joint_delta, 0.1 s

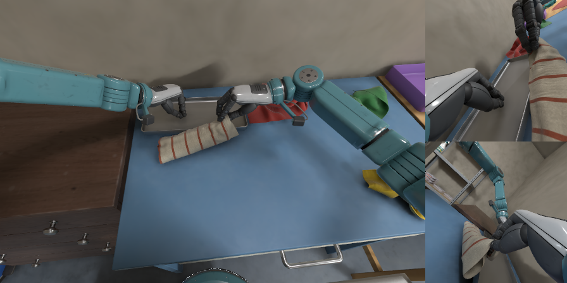R joints 57 33 -46 77 122 -63 -76, 543 -71 859, 1 62 -78, 4 78 62, 0, tips 13 40 125, 18 51 125, 4 48 126. L joints 110 22 -133 82 28 0 89, 619 45 809, 7 -28 -96, -72 65 -24, 0, tips 13 -40 125, 21 -48 125, 4 -50 125. Torso joints 218. Base. Head -6 54. Camera 179 -7 1261, 58 -6 -81, -10 -99 0

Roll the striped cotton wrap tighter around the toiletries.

R497503501505500501500501t504519493i502487495m500494497 L482507529501493473494500t502497499i500499500m500501500 B500500500
